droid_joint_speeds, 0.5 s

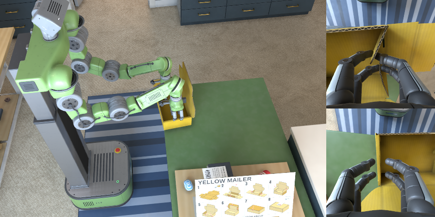R joints -12 9 66 35 55 -141 -30, 568 -99 902, 0 0 -100, -12 99 0, 22, tips 19 -19 146, 18 19 147, -18 19 147, -18 -19 147. L joints -10 -3 59 53 48 -133 -31, 540 121 839, 6 0 -100, -1 100 0, 0, tips 16 -10 139, 18 -23 144, -18 -6 140, -18 8 139. Torso joints 668. Base. Camera 472 -1213 2350, 1 63 -78, 100 -8 -5

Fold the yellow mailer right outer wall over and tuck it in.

[-0.01, 0.02, -0.04, 0.00, -0.02, 0.03, -0.01, 0.96, 0.000, 0.018, -0.001, 0.000, -0.019, 0.000, 0.000, -0.018, 0.000, 0.000, 0.017, 0.000, 0.00, 0.00, 0.00, 0.00, 0.00, 0.00, 0.00, 1.00, 0.000, 0.000, 0.000, 0.000, 0.000, 0.000, 0.000, 0.000, 0.000, 0.000, 0.000, 0.000, 0.000, 0.000, 0.000, 0.000]
